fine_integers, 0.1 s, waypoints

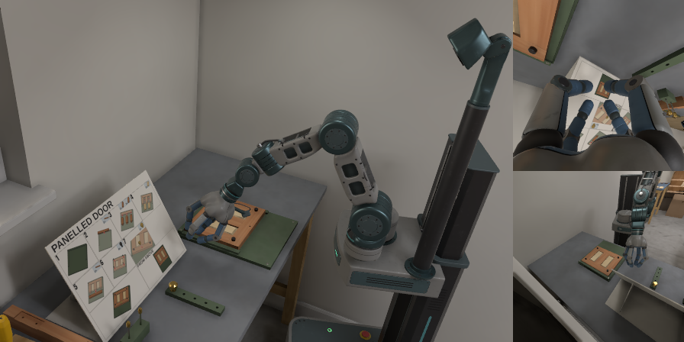R 618 131 925, 54 11 -83, 32 89 33, 34, tips 0 -27 158, 27 0 158, 0 27 158, -27 0 158. Base. Camera 418 1279 1850, 3 -86 -51, -99 -9 10
61797,13078,92535,5568,25286,3217,3436,0,-2656,15756,2654,0,15765,0,2680,15760,-2660,0,15767,0,0,0

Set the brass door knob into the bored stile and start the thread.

62203,17178,92322,1914,25804,2603,3473,0,-2701,15748,2666,0,15761,0,2718,15715,-2625,0,15728,0,0,2
